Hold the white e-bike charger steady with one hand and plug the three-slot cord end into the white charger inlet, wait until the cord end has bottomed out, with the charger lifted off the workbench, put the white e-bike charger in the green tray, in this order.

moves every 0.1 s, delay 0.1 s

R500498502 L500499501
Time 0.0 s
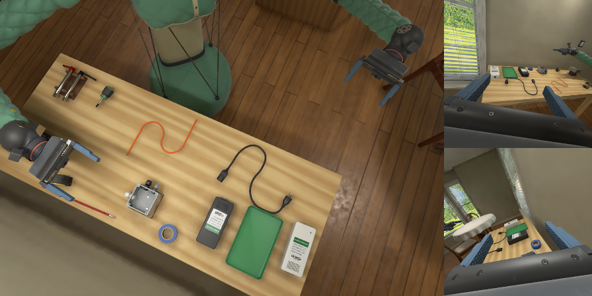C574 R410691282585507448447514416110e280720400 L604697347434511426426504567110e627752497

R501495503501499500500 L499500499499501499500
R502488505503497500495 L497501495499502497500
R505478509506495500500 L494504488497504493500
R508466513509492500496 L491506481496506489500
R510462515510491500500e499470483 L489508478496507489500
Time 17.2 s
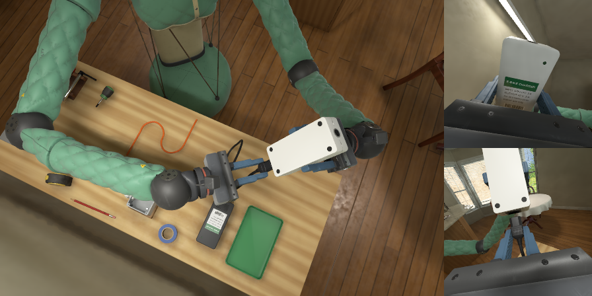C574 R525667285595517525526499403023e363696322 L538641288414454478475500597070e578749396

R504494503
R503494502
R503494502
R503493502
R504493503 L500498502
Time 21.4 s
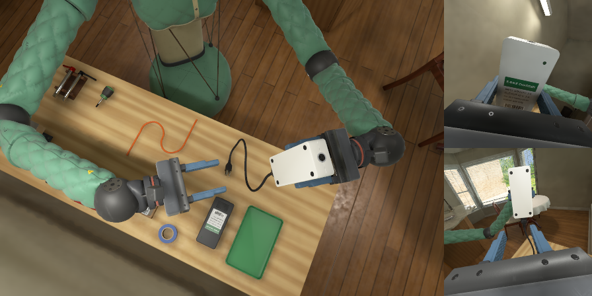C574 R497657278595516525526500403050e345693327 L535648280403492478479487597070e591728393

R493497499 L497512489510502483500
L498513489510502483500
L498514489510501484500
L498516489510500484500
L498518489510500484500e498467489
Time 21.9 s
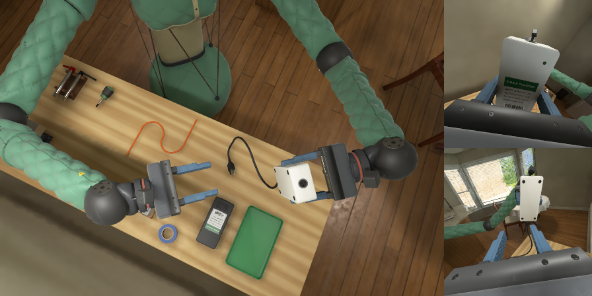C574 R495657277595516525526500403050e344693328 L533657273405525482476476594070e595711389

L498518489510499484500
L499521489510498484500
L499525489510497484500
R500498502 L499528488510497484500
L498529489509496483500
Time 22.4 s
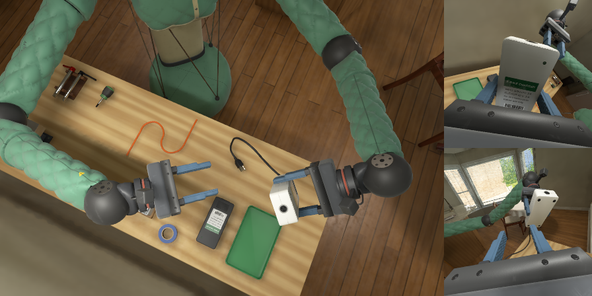C574 R495656277595516525526500403050e344693328 L532670266417553486465468588070e594699385

L498531489509495483500
L499532490509494484500
R501498502 L499534489509494484500
L499534489508494484500
L498536490508494484500
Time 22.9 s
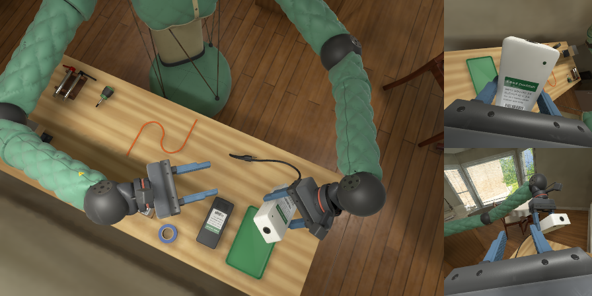C574 R495656277595516525526500403050e344693328 L531689259438577490447467578070e589692381

L499536490508493484500e479489486
L499536490508493484500
L499536490507492484500
L498538491507492484500
L499538491507492484500
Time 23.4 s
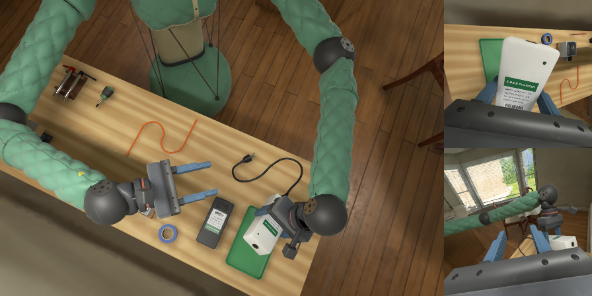C574 R495656277595516525526500403050e344692328 L530710253463593495429475566070e581689376

L498538490508493484500
L499537491508492484500
L498538491507492484500e453497477
L498538491507492484500e448499478
L497536491507494486500e441500478
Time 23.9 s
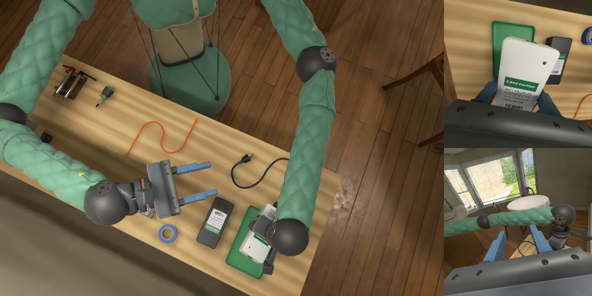C574 R495656277595516525526499403050e344692328 L530731247491599506415490552070e565688368

L496535491506495488500e436505479
L495531491504496491500e436505481
L495526494502497494500e439505483
L496518496501499497500e445504486
L496511499501500499500e450501489
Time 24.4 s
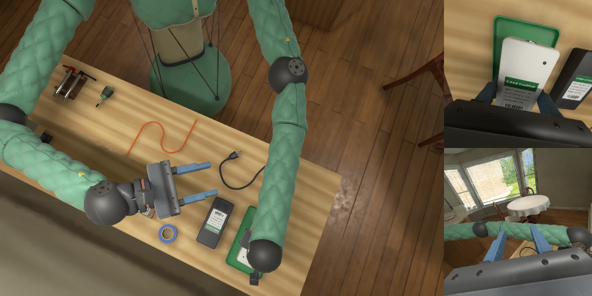C574 R495656277595516525526499403050e344691328 L528747241505599513411499546070e546690362

hold
hold
L500496504
hold
hold
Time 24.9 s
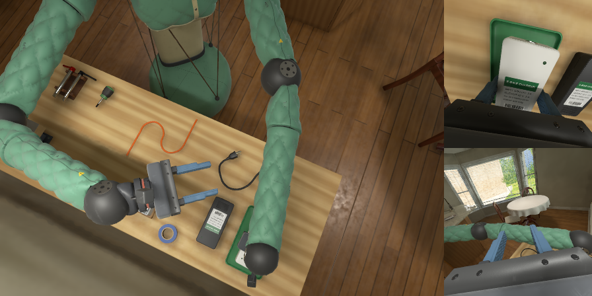C574 R495656277595516525526500403050e344692328 L527749241505599513411498546070e543690361

L500501504
L500505505
L500510505499499499500
L500512504
L501511504
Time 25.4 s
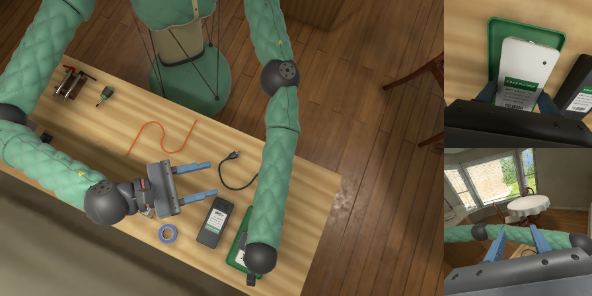C574 R495657277595516525526500403050e344692328 L527754241506599512411500546070e543693361

L500507505
L500503505
L500501505
hold
hold
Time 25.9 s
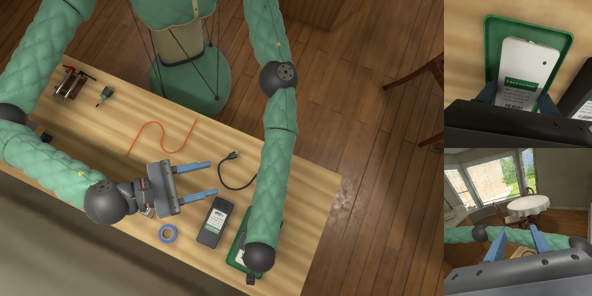C574 R495656277595516525526499403050e344692328 L527757241506599512411500546070e542694361

hold
L501497504
hold
L501497505
hold
hold
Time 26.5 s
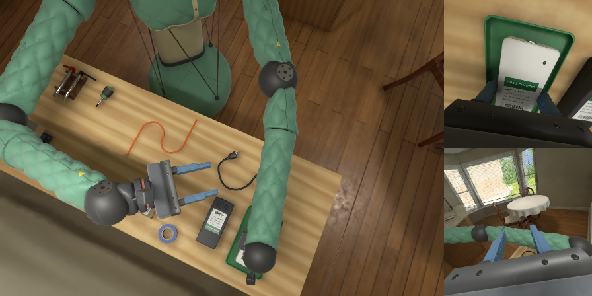C574 R495657277595516525526500403050e344692328 L528757241506599512411500546070e543695361

hold
L501496505
hold
hold
hold
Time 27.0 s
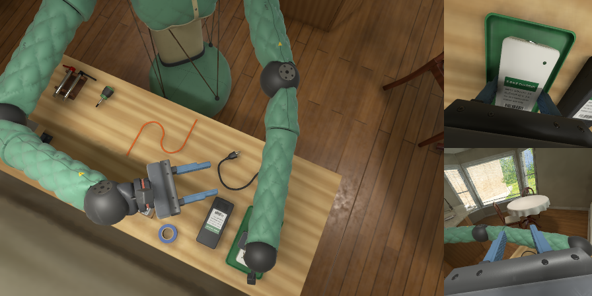C574 R495657277595516525526500403050e344692328 L528757241506599512411500546070e543695361

L500498504499500500522
hold
hold
L500498504
hold
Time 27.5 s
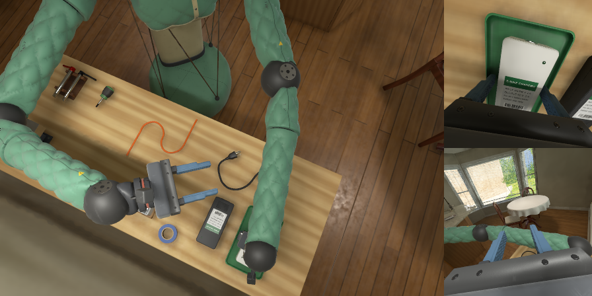C574 R495656277595516525526500403050e344692328 L528757241506599512411500546092e544695361

L500497505
L500494506
L501486508
L503477510501500500500
L506469514
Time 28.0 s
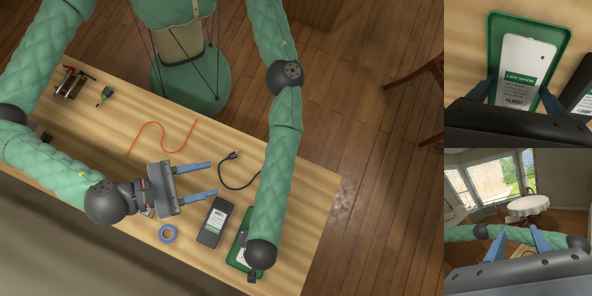C574 R495657277595516525526500403050e344692328 L528752243506599512411500546092e549694362

L508465518
L511463522
L510463523e521489508
L510464523e517497507
L509467521e505519505
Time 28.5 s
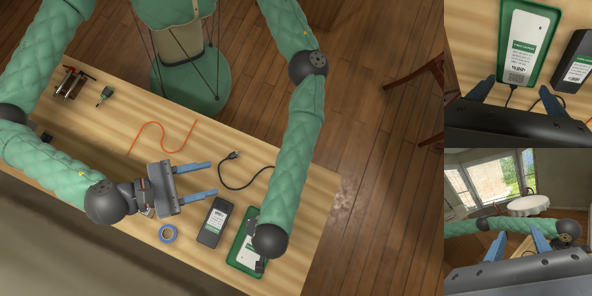C574 R495656277595516525526500403050e344693328 L533734253506599512411500546092e567689368

L507476517e495529502
L506484513e491522499
L504491508500500500500e491510497
L502495504
hold
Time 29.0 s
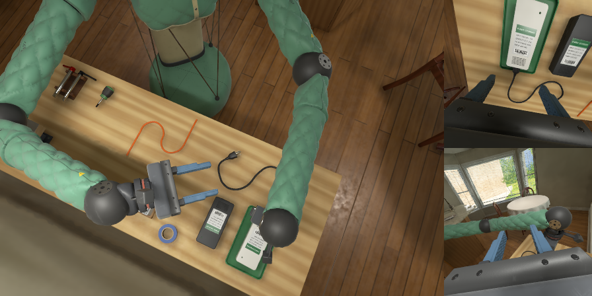C574 R496656277595516525526500403050e344692328 L535727258506599512411500546092e569698371

hold
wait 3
L499499502
hold
hold
L500498501
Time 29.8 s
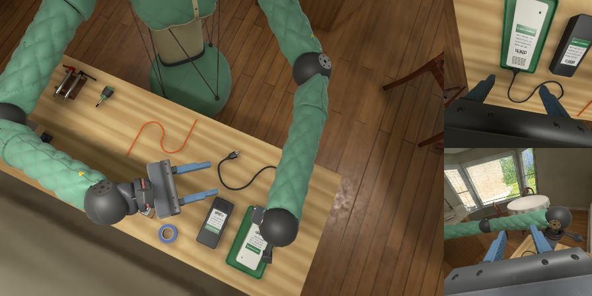C574 R495656277595516525526500403050e344692328 L535727258506599512411500546092e569698370

hold
hold
hold
hold
hold
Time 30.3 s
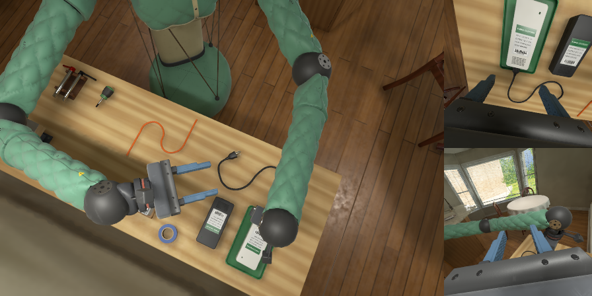C574 R495656277595516525526500403050e344692328 L535727258506599512411500546092e569698370

hold
hold
hold
hold
hold
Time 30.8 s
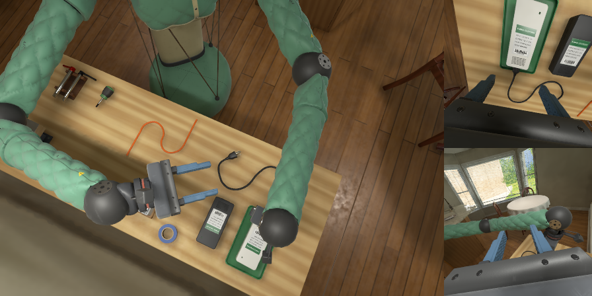C574 R495656277595516525526500403050e344692328 L535727258506599512411500546092e569698370

done
